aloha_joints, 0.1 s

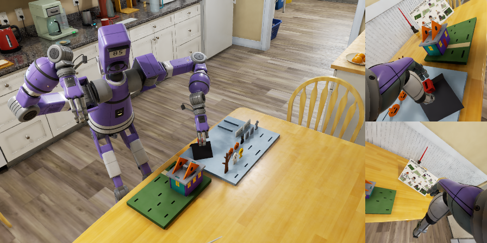R joints 152 60 -65 106 -89 115 -128, 419 -275 497, 0 0 -100, 99 -15 0, 96, tips 15 -12 123, 21 106 124, 4 106 125, -13 107 122. L joints 81 91 -73 132 55 -38 32, 413 281 93, 4 -2 -100, -92 39 -5, 49, tips 15 -15 125, 24 -79 126, 6 -79 126, -10 -40 66. Torso joints 404. Base. Camera 1500 -505 1111, -71 44 -55, 56 83 -5
[1.405, 1.592, -1.280, 2.302, 0.968, -0.656, 0.557, 0.51, 0.015, -0.015, 0.125, 0.024, -0.079, 0.126, 0.006, -0.079, 0.126, -0.010, -0.040, 0.066, 2.647, 1.047, -1.139, 1.856, -1.556, 2.010, -2.228, 1.00, 0.015, -0.012, 0.123, 0.021, 0.106, 0.124, 0.004, 0.106, 0.125, -0.013, 0.107, 0.122, 0.404, 0.000, 0.000, 0.000]

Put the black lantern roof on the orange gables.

[1.402, 1.590, -1.282, 2.299, 0.959, -0.652, 0.562, 0.52, 0.015, -0.015, 0.125, 0.024, -0.079, 0.126, 0.006, -0.079, 0.126, -0.010, -0.040, 0.066, 2.647, 1.047, -1.139, 1.856, -1.556, 2.010, -2.228, 1.00, 0.015, -0.012, 0.123, 0.021, 0.106, 0.124, 0.004, 0.106, 0.125, -0.013, 0.107, 0.122, 0.404, 0.000, 0.000, 0.000]
